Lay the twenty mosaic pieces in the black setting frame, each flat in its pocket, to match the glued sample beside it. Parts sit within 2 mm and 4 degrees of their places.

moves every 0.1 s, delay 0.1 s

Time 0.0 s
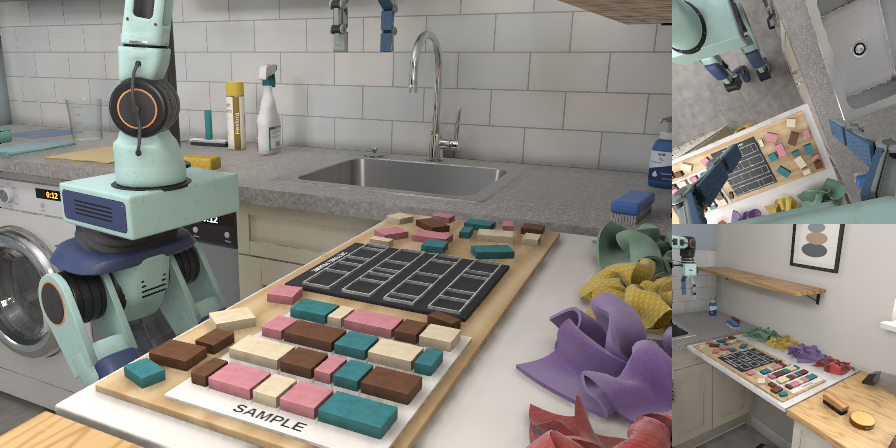C515 R510499552499600500559500581138e423434553

hold
B505498504
B517493515
B531487528
B542482537
B544482539
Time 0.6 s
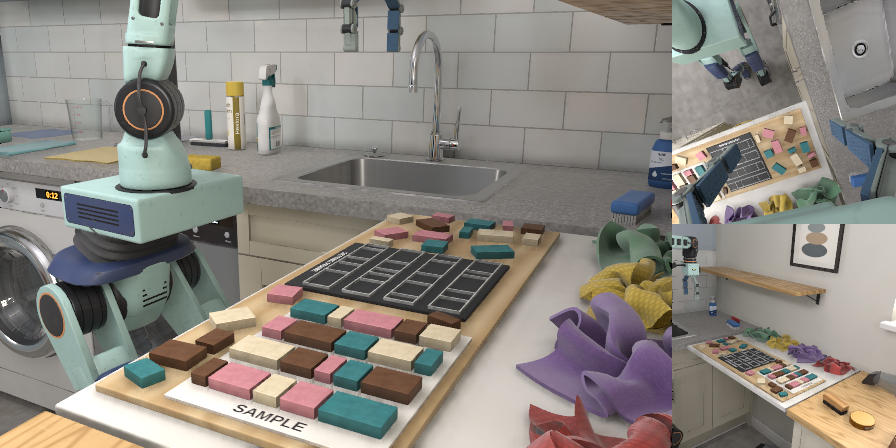C515 R517499549499600500553501585138e429434543

B539484534
B526489523
B510496509
hold
hold
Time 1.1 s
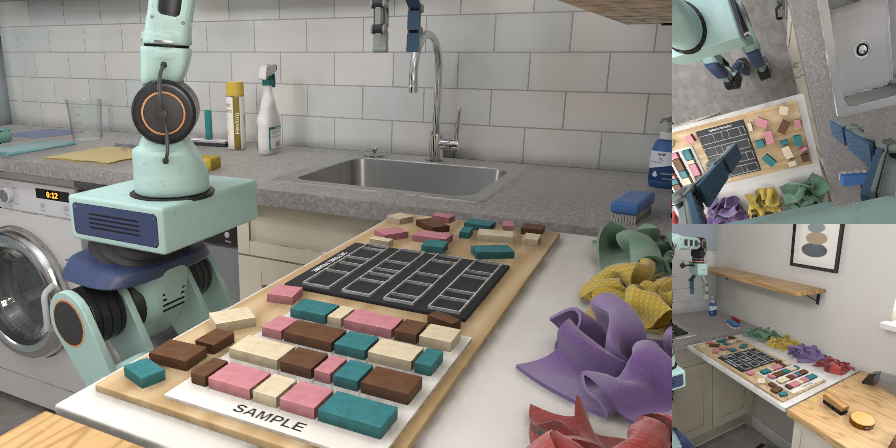C515 R524499546499600500547500588138e437434534

hold
hold
hold
R500512499500502500460
R501526498500505500460
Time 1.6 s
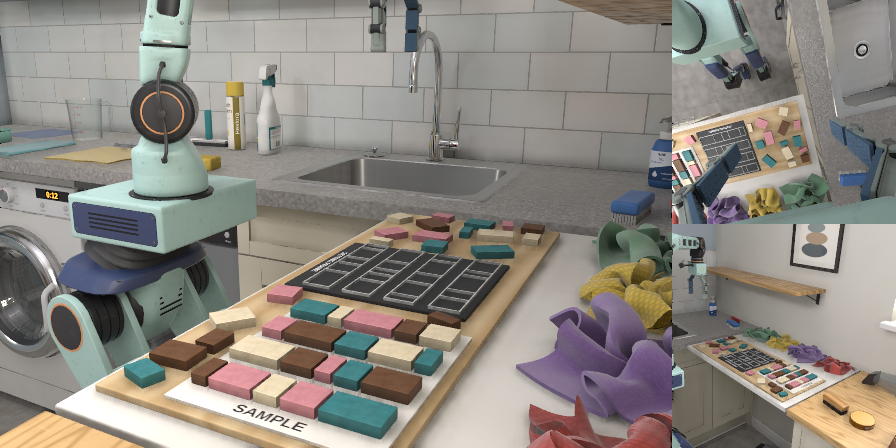C515 R524501546499600500548500588136e437434535

R503540497500508500460
R503548497500510500460
R502552497500511499460
R502552496500511499460
R503550496500511499463
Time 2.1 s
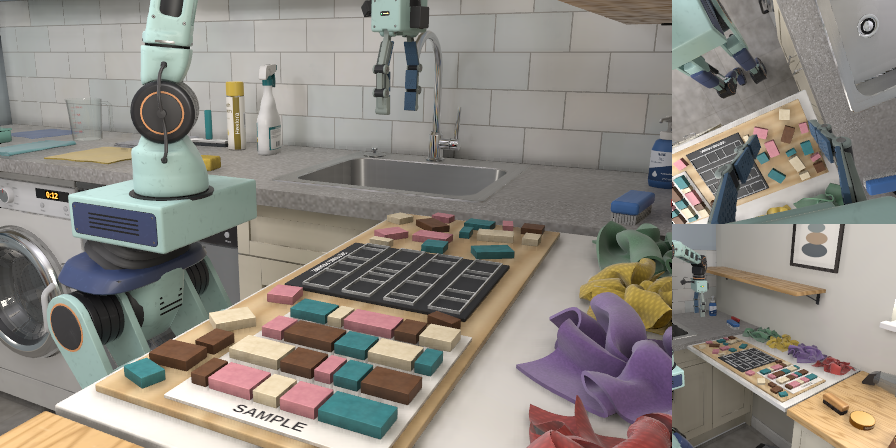C515 R525527545499600500563501578070e441435535

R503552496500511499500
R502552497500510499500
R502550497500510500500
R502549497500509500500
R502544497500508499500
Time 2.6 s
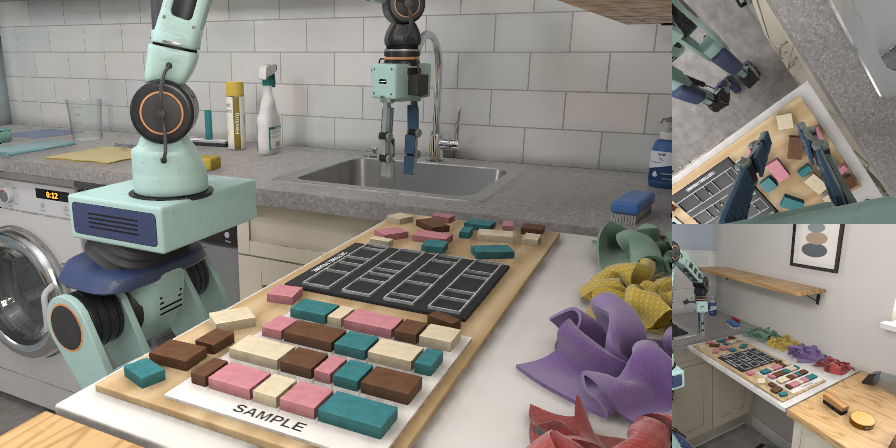C515 R526555543499600500577501564047e453438536

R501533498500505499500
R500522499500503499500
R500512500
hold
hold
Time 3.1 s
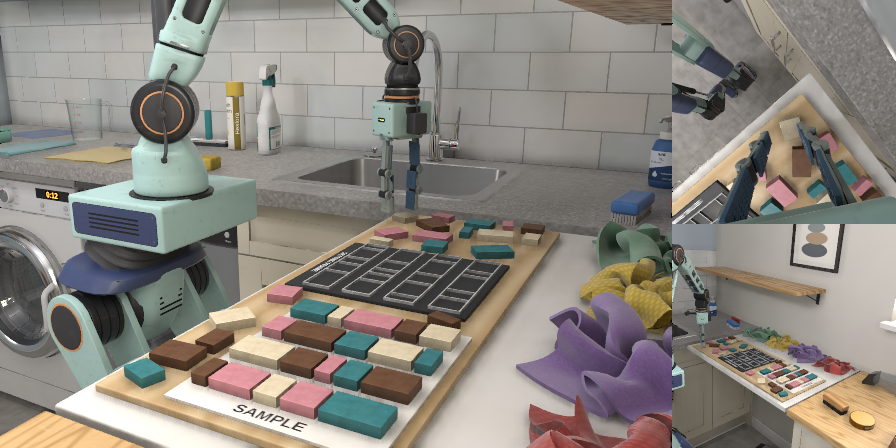C515 R527566542500600500581500559047e459440537

hold
hold
R507495504500498500500
R512492508500497500500
R511498508
R507506505500498500500
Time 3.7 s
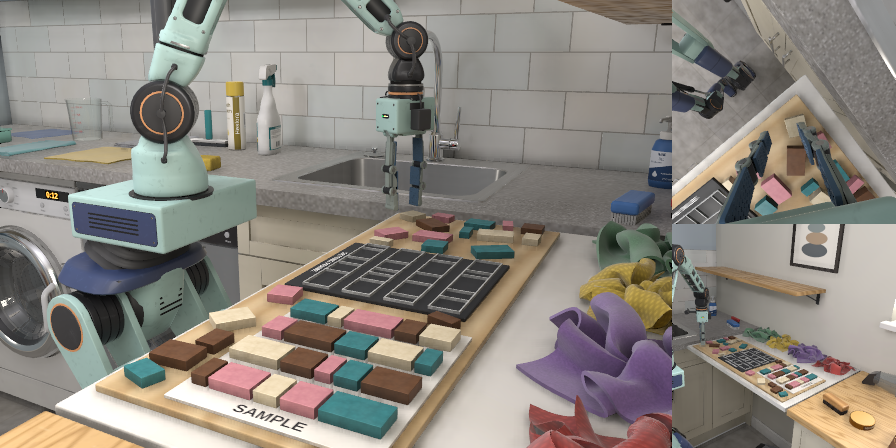C515 R530564544500600500579500561047e460441537

R503506502
R501502500
hold
hold
hold
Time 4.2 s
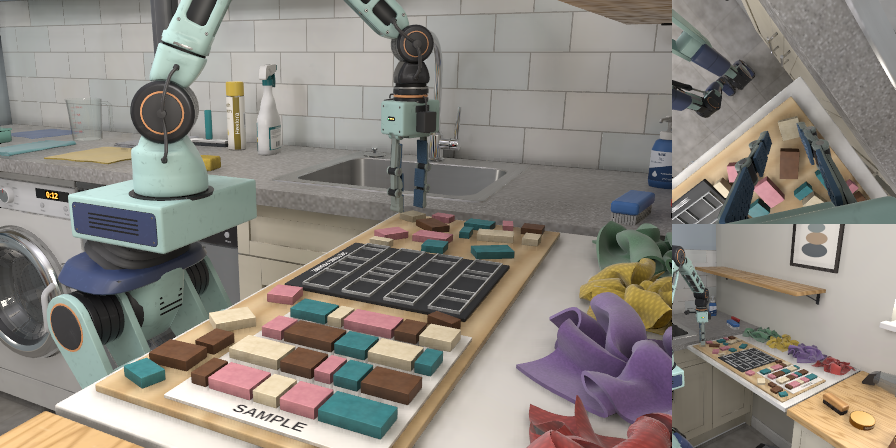C515 R531566545500600500578500563047e462442537

R502495501501501500500
R504492502
R503498502
R502506502
R501506501
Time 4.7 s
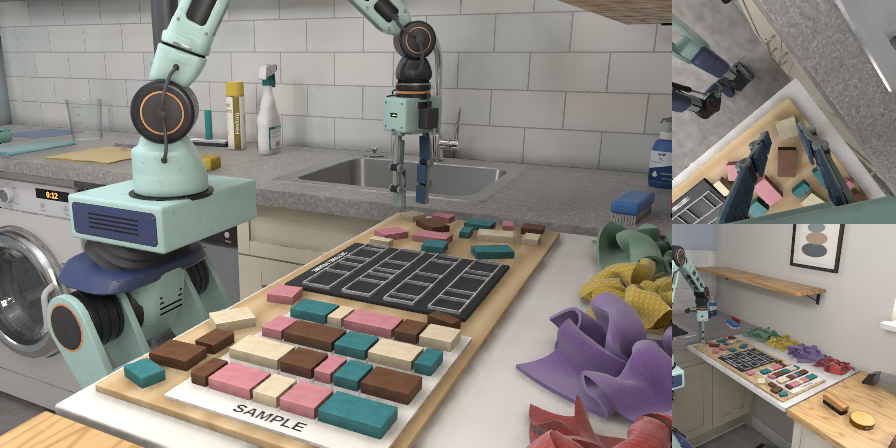C515 R532565546500600501579500562047e462442538

hold
hold
hold
hold
R502504501500501500500
R503507502
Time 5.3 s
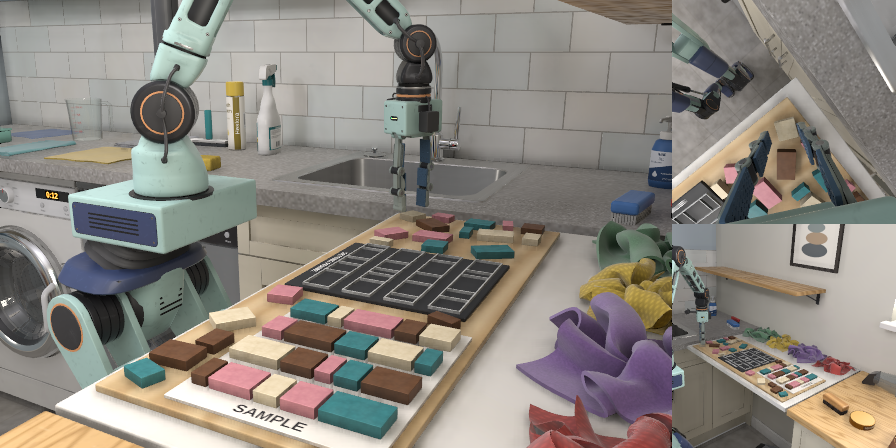C515 R533567546500600501579499561047e463443538

R502508502
R501507501
R500506500
R500505500
hold
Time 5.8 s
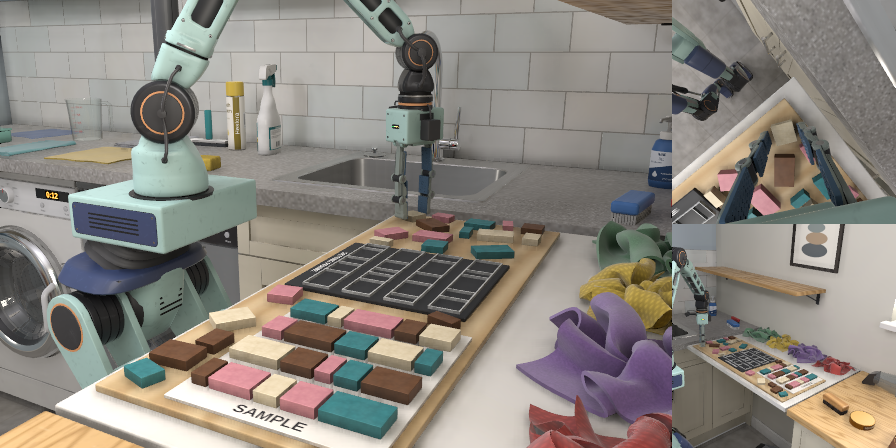C515 R533570547500600501579500561047e466444538

hold
hold
R500500500499500500483
hold
R500500500500500500500
hold
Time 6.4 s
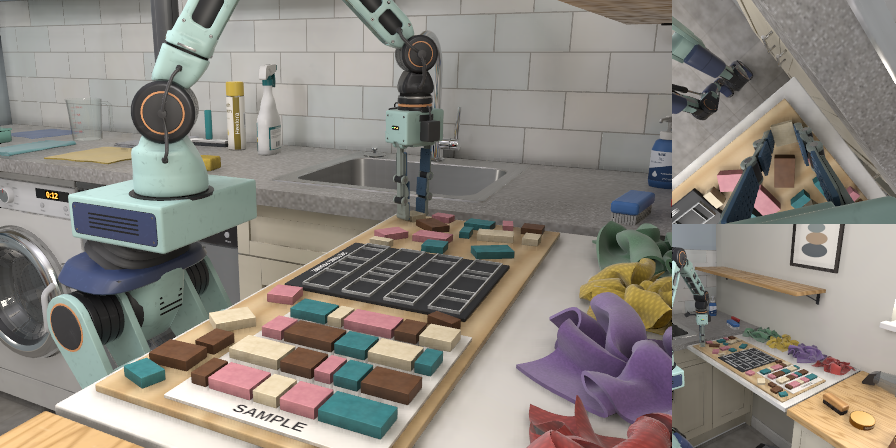C515 R533570547500600500579500561035e466444538

hold
R500500500500500500493
R500494500500500500504
R500483500
R500478493500496500500
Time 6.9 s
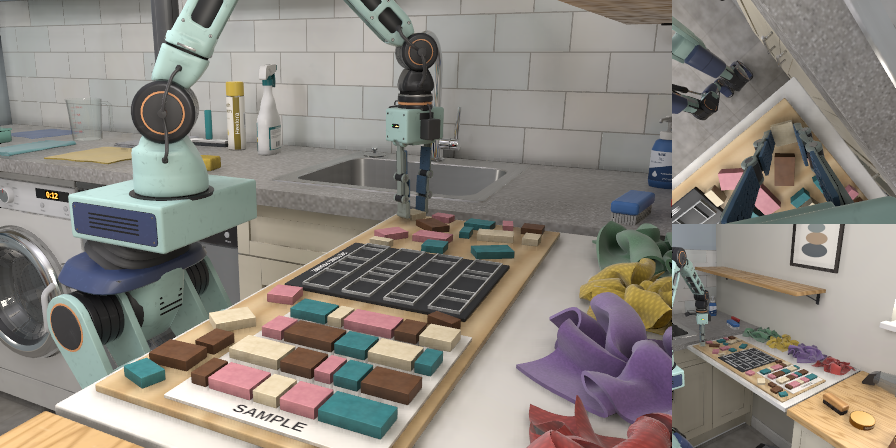C515 R533567547500600500579500561035e464443538

R499480479500489500500
R499487463500482500500
R499494449500475501500
R499500441500470501500
R499501439499469500500
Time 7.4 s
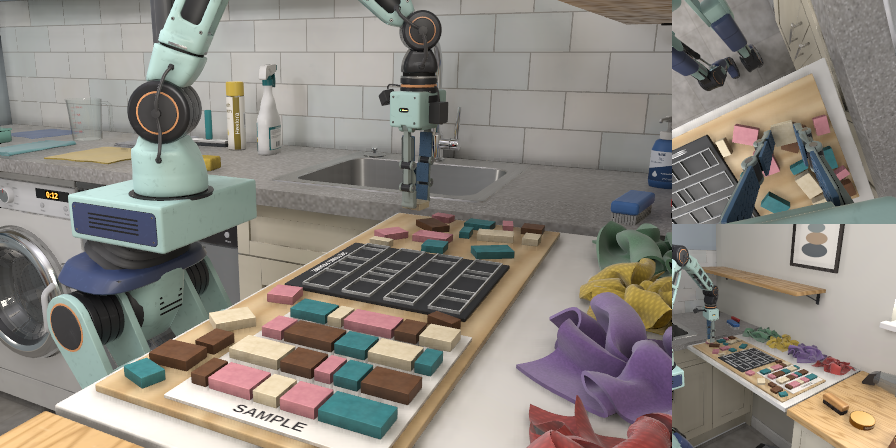C515 R533561525500600501551499586035e460441529

R498500440499469500500
R498499441499469500500
R499500440499469500500
R499500440499469500500
R499500440499469500500
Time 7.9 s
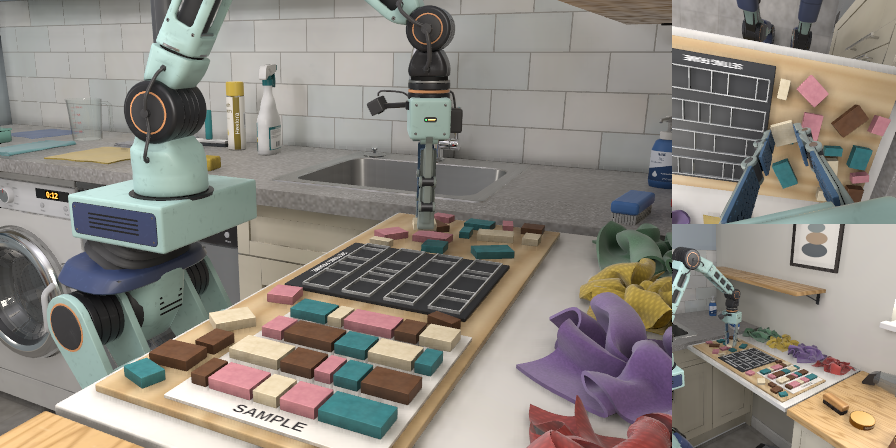C515 R532561492500600501494499600035e462444516

R498500440499469500500
R498500441499469499500
R498500441499470499500
R499500440499469500500
R499500439499469500500
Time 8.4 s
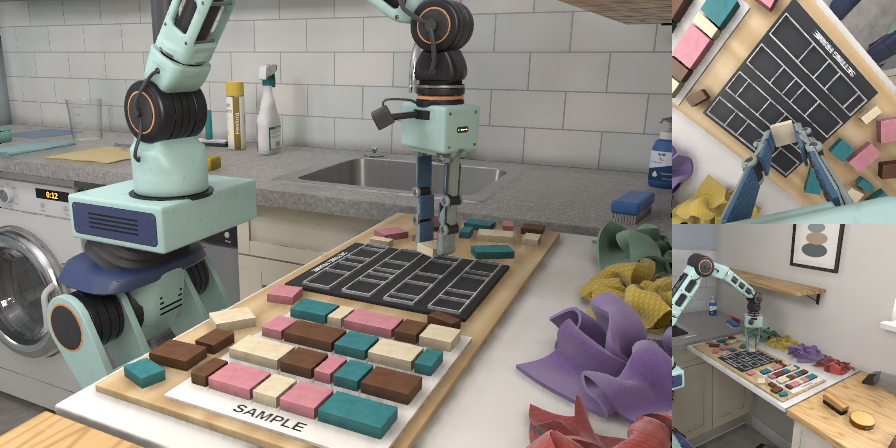C515 R532561459500600501440499580035e465451499

R499502445499472499500
R498505452499475499500
R499508464499481500500
R500510478499488500500
R500507489499494500500
